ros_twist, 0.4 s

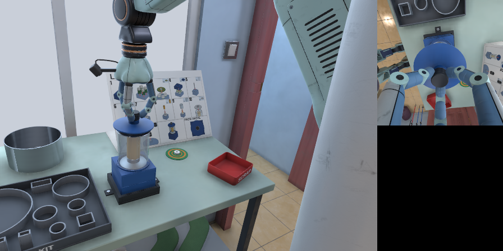R 502 174 241, -1 0 -100, 82 -58 0, 23, tips 0 -19 146, 16 10 146, -17 11 146. Camera -107 358 503, 79 -46 -41, -46 -88 10

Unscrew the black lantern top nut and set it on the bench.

twist: {linear: {x: 0.000, y: 0.000, z: -0.002}, angular: {x: 0.02, y: -0.01, z: 2.24}}
gripper: {position: 0.008}
thumb: {thumb_x: 0.000, thumb_y: 0.000, thumb_z: 0.000}
index: {index_x: 0.000, index_y: 0.000, index_z: 0.000}
middle: {middle_x: 0.000, middle_y: 0.000, middle_z: 0.000}
